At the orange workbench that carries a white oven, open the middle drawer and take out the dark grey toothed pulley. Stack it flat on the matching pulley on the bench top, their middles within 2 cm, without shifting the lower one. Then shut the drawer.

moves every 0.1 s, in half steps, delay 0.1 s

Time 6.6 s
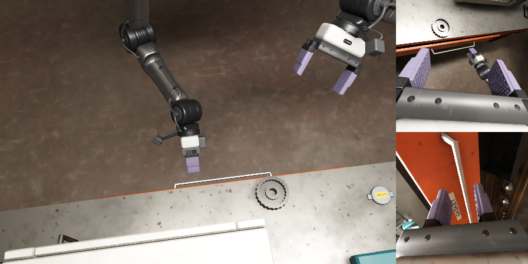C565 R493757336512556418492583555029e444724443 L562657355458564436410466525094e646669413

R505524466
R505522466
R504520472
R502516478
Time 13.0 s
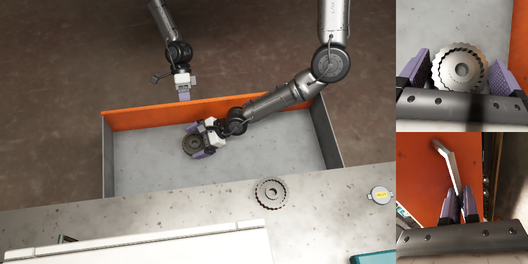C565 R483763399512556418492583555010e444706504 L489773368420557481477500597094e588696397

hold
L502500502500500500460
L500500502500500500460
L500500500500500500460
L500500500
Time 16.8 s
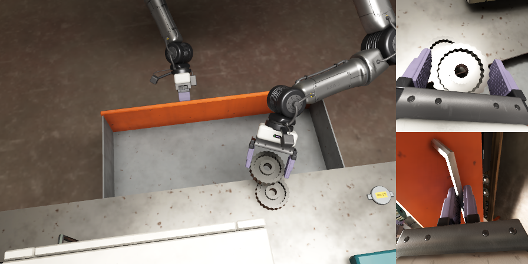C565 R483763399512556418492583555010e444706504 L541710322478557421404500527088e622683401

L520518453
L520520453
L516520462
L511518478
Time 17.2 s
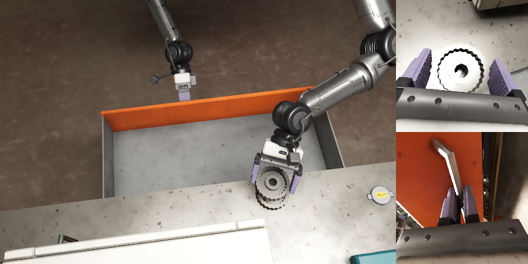C565 R483763399512556418492583555010e444706504 L545715312477557421404500527088e620682398

L506516491
L500516498
L500516498500500500510
L500510500
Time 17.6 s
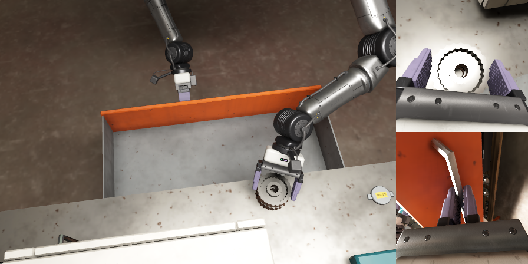C565 R483763399512556418492583555010e444706504 L545719310478557421404500527088e619683398

hold
hold
hold
hold
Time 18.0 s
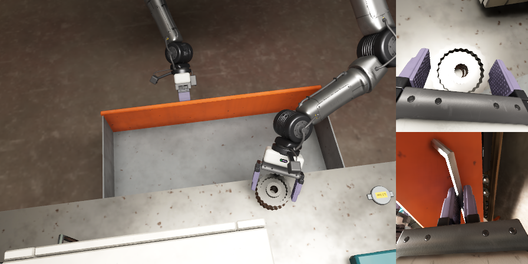C565 R483763399512556418492583555010e444706504 L545719310478557421404500528094e619683399

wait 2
L504492511
L507482524e518504514
L512470541
R500500498 L515462558
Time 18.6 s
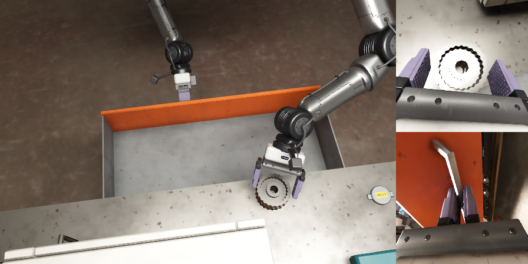C565 R483763399512556418492583555010e444706504 L546718313477557421404500528094e620684400

R503500484 L516456575
R505500462 L512460584
R510500429 L506466591
R514500401 L502472590
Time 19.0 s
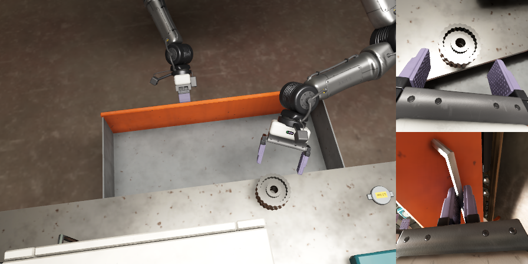C565 R484763397512556418492583555010e443708501 L549710328477557421404500528094e630683406

R516500389 L500480584
R516500389 L500484569
R516500391 L500490551
R515500393 L500492531
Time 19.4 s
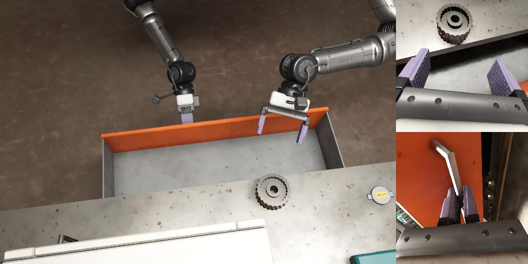C565 R487763376512557418492582556010e440718482 L549705345477557421404500527094e635684413

R515500393 L500496512
R515500393
R515500393
R515500395
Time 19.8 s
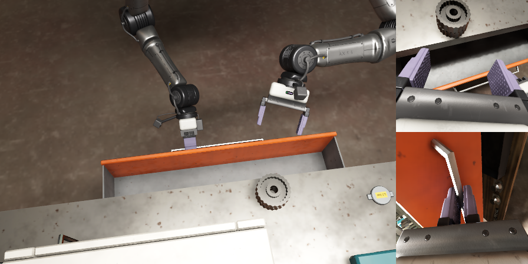C565 R490763351512557418492582556010e443724455 L549704350478557421404500527094e636684414

R515500395
R514500399
R513500415
R509500434
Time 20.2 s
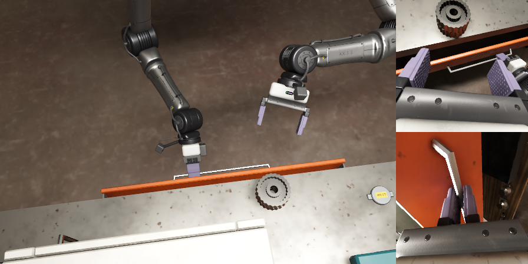C565 R493763332512556418492583556010e447724439 L549704349478557421404500527094e636684414

R507500453
R505500462
R504500468
R503500474
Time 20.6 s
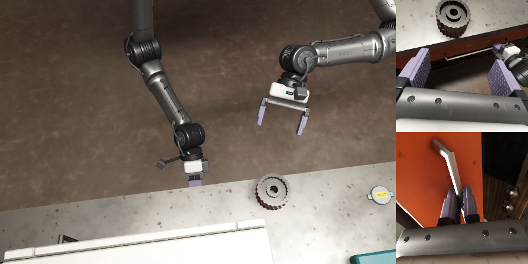C565 R495763319512556418492583555010e451723427 L549704349478557421404500527094e636684414

R501500484
hold
R500500498
hold
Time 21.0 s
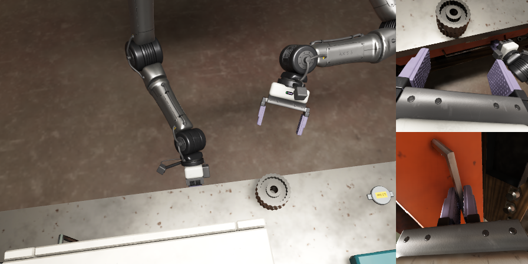C565 R495763317512556418492583555010e451722425 L549704349477557421404500528094e636684414

hold
hold
R500500500500500500512
hold
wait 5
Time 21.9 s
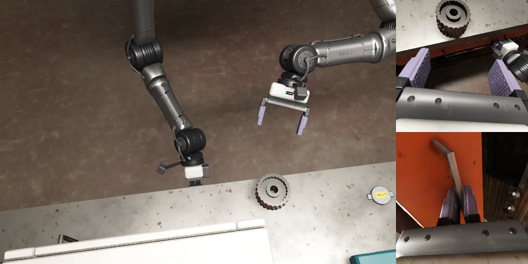C565 R495763317512556418492583555020e451722425 L549704349478557421404500527094e636684414

hold
R500498502
R498492512
R497484526500500500540
R492472549500500500540e482508547
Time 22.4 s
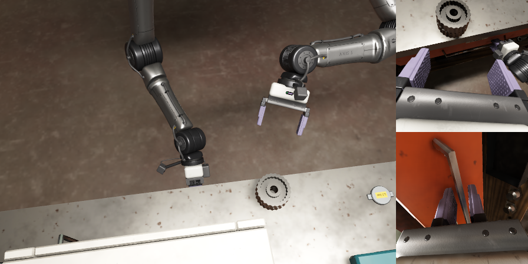C565 R495762317512556418492583555022e451723426 L549704349478557421404500528094e636684414

R491460567500500500540
R488454581500500500540
R489456584500500500540
R489460575500500500540
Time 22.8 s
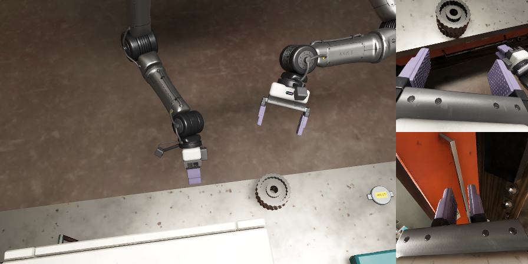C565 R493755330512556418492583556022e445724438 L549704349477557421404500528094e636684414

R492468562500500500540
R494478542500500500540
R497486526498500500540
R500492510498500500540
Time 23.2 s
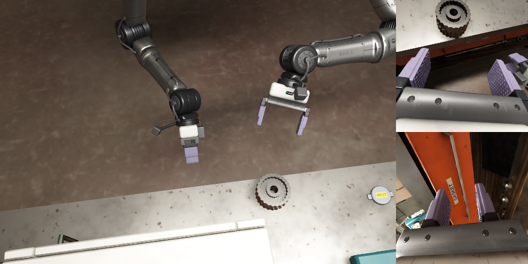C565 R491748344512556418492583556047e440724449 L549704349477557421404500528094e636684414

R501498504500500500538
hold
hold
hold
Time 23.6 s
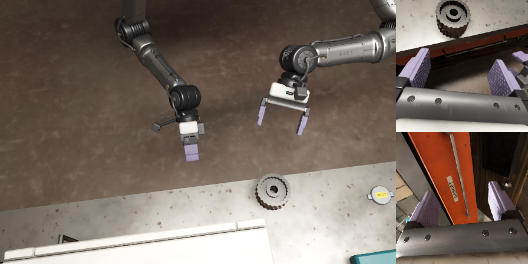C565 R491747345512556418492583555083e440723451 L549704349478557421404500527094e636684414

hold
hold
hold
hold
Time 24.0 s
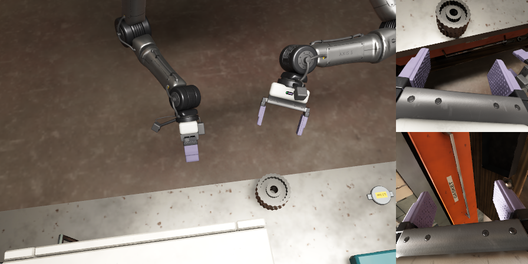C565 R491747345512556418492583555094e440723451 L549704349477557421404500528094e636684414

hold
hold
hold
hold
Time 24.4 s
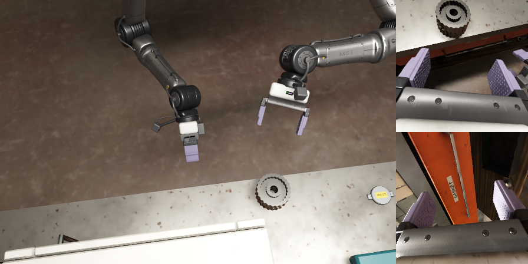C565 R491747345512556418492583555094e440723451 L549704349477557421404500528094e636684414

hold
hold
hold
hold
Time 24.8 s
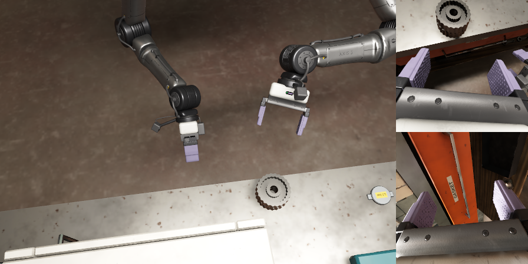C565 R491747345512556418492583555094e440723451 L549704349477557421404500528094e636684414

done
